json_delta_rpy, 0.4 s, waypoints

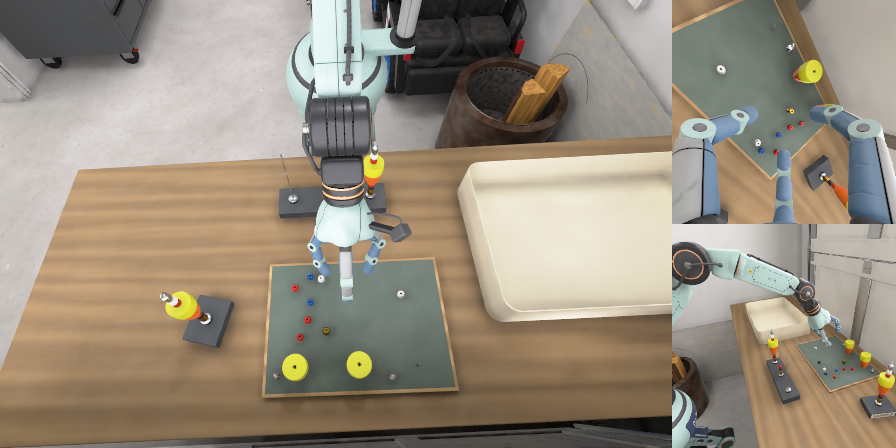R 663 -16 153, 50 0 -87, 40 -89 24, 67, tips 0 -42 146, 36 21 147, -36 21 147. Base. Camera 842 -24 689, -46 -1 -89, 5 100 -4

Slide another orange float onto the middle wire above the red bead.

{"arm": {"position": {"x": 122.6, "y": 11.5, "z": -45.3}, "rotation": {"roll": -1.1, "pitch": -6.3, "yaw": 1.8}, "grip": 0.48, "thumb": {"thumb_x": 0.0, "thumb_y": -0.3, "thumb_z": 0.4}, "index": {"index_x": 0.2, "index_y": 0.0, "index_z": 0.0}, "middle": {"middle_x": -0.1, "middle_y": -0.1, "middle_z": 0.0}}, "base": {"forward": -0.2, "left": 0.0, "turn_left": 0.0}}
